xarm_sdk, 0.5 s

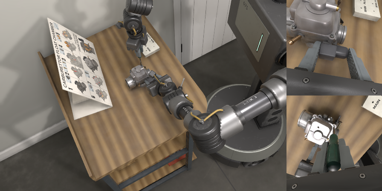R 548 -161 965, 0 0 -100, -59 -81 0, 18. L 523 -86 834, 19 -79 -58, -97 -24 0, 50. Base. Camera 623 654 1989, -3 -50 -86, -96 26 -12
right.set_servo_cartesian([547.5, -161.3, 965.2, -179.9, 0.2, -36.1])
right.set_gripper_position(138)
left.set_servo_cartesian([523.1, -86.1, 833.8, 179.7, -54.9, -75.9])
left.set_gripper_position(389)
base.move(0.0, 0.0, 0.0)

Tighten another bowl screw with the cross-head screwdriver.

right.set_servo_cartesian([547.6, -168.0, 964.9, -179.9, 0.0, 32.3])
right.set_gripper_position(62)
left.set_servo_cartesian([523.3, -86.2, 833.5, 180.2, -54.8, -76.3])
left.set_gripper_position(316)
